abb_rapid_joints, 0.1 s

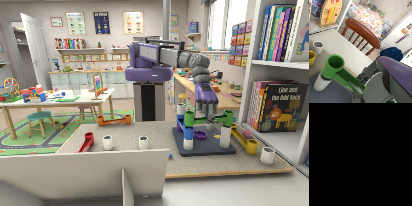R joints -36 84 147 -17 -51 31, 656 414 170, -1 1 -100, 98 22 0, 20, tips 15 28 122, 23 63 123, 6 64 122, -8 28 64, -17 31 56. Torso joints 695. Base. Camera 1247 318 415, -94 -18 -30, -18 98 -2
MoveAbsJ [-36.5,84.1,147.0,-17.4,-50.8,30.9], vmax, fine, tool0;
g_MoveTo 20.1;
Set_thumb [15.4,28.4,122.0];
Set_index [23.1,63.1,122.9];
Set_middle [6.5,63.8,122.4];
Set_ring [-7.8,28.4,63.9];
Set_little [-17.1,31.2,56.3];
Set_torso [695.2];
Set_base [0.0,0.0,0.0];

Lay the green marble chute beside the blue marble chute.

MoveAbsJ [-36.2,83.5,147.2,-16.8,-50.0,31.3], vmax, fine, tool0;
g_MoveTo 4.8;
Set_thumb [17.9,44.3,117.1];
Set_index [22.0,54.9,120.9];
Set_middle [5.9,57.4,119.9];
Set_ring [-7.9,28.4,62.6];
Set_little [-16.7,31.3,57.0];
Set_base [-0.1,0.2,0.0];
